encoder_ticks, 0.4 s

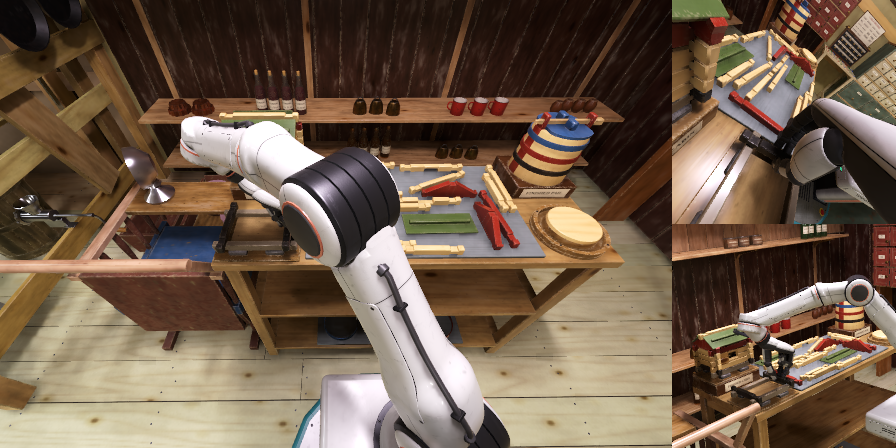R joints -42 33 77 -67 119 95, 543 283 69, -1 -1 -100, -1 -100 1, 13, tips 21 49 176, 33 82 178, 10 83 178, -14 60 79, -31 59 72. Torso joints 369. Base. Camera 20 157 634, 67 -1 -74, -1 -100 0
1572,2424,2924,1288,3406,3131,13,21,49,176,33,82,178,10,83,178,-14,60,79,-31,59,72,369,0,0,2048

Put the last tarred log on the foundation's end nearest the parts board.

1572,2428,2931,1297,3391,3144,1,23,66,171,32,73,174,9,75,174,-15,60,79,-30,59,72,369,0,0,2048
